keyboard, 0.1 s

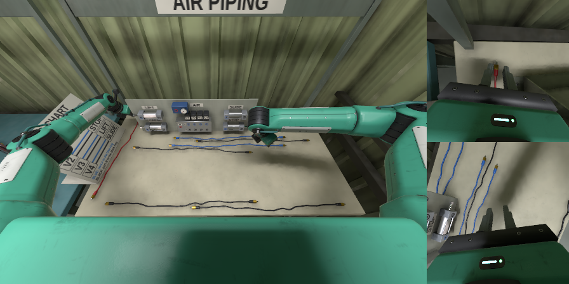R 243 523 398, 43 87 24, 49 -1 -87, 24. L -506 629 685, 19 86 48, 97 -11 -20, 24. Base. Head 0 53. Camera 689, 0 80 60, 100 0 0

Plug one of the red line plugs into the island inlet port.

L> f11 s1 q1
